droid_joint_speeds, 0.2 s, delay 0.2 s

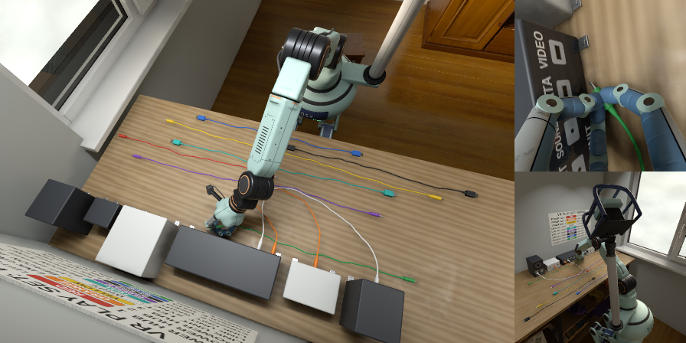R joints 7 34 79 132 -32 79, 670 -186 800, 42 -47 -78, -51 58 -63, 0, tips 0 -4 141, 9 2 144, -9 2 144. Torso joints 97. Base. Camera 795 49 1649, -38 -18 -91, -31 95 -6

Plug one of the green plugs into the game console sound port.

[0.00, -0.06, -0.03, 0.10, -0.06, -0.12, 0.83, 0.000, 0.000, 0.000, 0.000, 0.000, 0.000, 0.000, 0.000, 0.000, 0.000, 0.000, 0.000, 0.00]
